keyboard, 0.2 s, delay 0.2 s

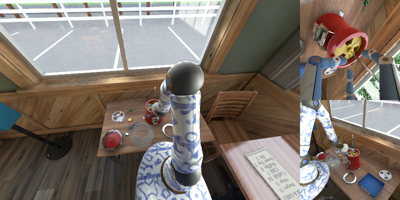R 45 661 499, -9 75 65, -10 -66 74, 50, tips 0 -17 134, 36 21 147, -36 20 146. Base. Head -7 49. Camera 882, 0 75 66, 100 0 0

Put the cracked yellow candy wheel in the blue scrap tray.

> x1 thumb 0 -1 3 index -3 -2 -1 middle 3 -2 0
